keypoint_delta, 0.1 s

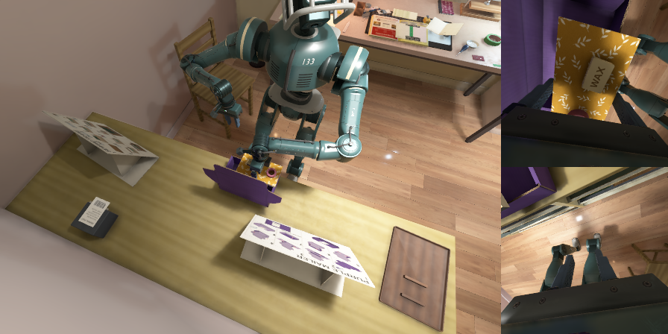R -98 878 687, 13 99 -8, -87 15 46, 39. L 25 900 446, -1 100 0, 40 1 92, 105. Base. Camera 1007, -2 89 45, 100 2 0

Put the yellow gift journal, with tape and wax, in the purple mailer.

R501500500499499500499499500 L501499500496500491504500509 B500485502
